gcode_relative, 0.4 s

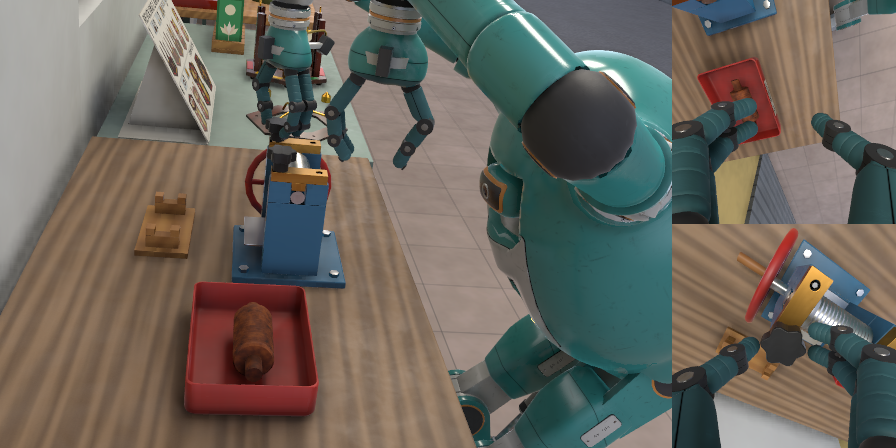R 503 -60 205, 0 0 -100, -56 83 0, 44, tips 0 -31 145, 12 30 147, -12 30 146. L 406 207 271, 1 0 -100, -95 31 -1, 49, tips 0 34 145, 12 -32 147, -12 -32 146. Base. Camera 580 1059 590, -15 -89 -44, -99 10 12

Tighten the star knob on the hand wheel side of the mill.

T1 G91 G1 X0.1 Y-0.1 Z0.4 A-0.3 B-0.3 C50.5 S34.8
T1 M100 (thumb) 0.0 6.7 1.0
T1 M100 (index) 0.0 -4.5 0.0
T1 M100 (middle) 0.0 -6.7 1.0
T2 G91 G1 X0.0 Y0.0 Z0.0 A0.0 B0.0 C0.0 S49.1
